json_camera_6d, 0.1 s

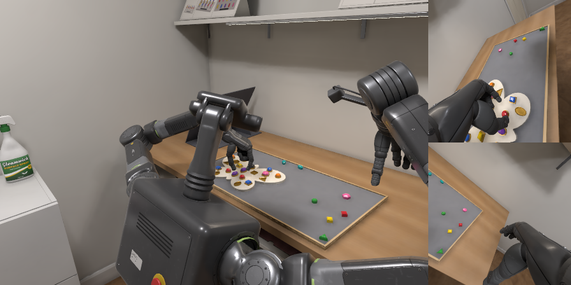R 369 60 664, 6 93 36, 77 -27 58, 96, tips 15 -12 123, 21 106 124, 4 106 125, -13 107 122, -28 104 102. L 95 87 1114, 5 93 36, -99 0 14, 20, tips 15 -23 124, 15 -72 125, 6 -44 74, -10 -41 66, -22 -39 59. Base. Camera 561, -6 -93 -36
{"right": {"position": [0.369, 0.060, 0.664], "rotation": [-0.633, -0.243, 0.735, 0.772, -0.268, 0.576], "gripper": 0.096, "thumb": [0.015, -0.012, 0.123], "index": [0.021, 0.106, 0.124], "middle": [0.004, 0.106, 0.125], "ring": [-0.013, 0.107, 0.122], "little": [-0.028, 0.104, 0.102]}, "left": {"position": [0.095, 0.087, 1.114], "rotation": [-0.126, 0.368, -0.921, -0.991, 0.001, 0.136], "gripper": 0.020, "thumb": [0.015, -0.023, 0.124], "index": [0.015, -0.072, 0.125], "middle": [0.006, -0.044, 0.074], "ring": [-0.010, -0.041, 0.066], "little": [-0.022, -0.039, 0.059]}, "base": [0.000, 0.000, 0.000]}

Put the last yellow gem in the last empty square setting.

{"right": {"position": [0.369, 0.060, 0.664], "rotation": [-0.633, -0.245, 0.735, 0.772, -0.267, 0.576], "gripper": 0.096, "thumb": [0.015, -0.012, 0.123], "index": [0.021, 0.106, 0.124], "middle": [0.004, 0.106, 0.125], "ring": [-0.013, 0.107, 0.122], "little": [-0.028, 0.104, 0.102]}, "left": {"position": [0.132, 0.094, 1.072], "rotation": [-0.152, 0.367, -0.918, -0.987, -0.009, 0.160], "gripper": 0.020, "thumb": [0.015, -0.023, 0.124], "index": [0.015, -0.071, 0.125], "middle": [0.006, -0.043, 0.073], "ring": [-0.010, -0.040, 0.066], "little": [-0.022, -0.039, 0.059]}, "base": [0.000, 0.000, 0.000]}
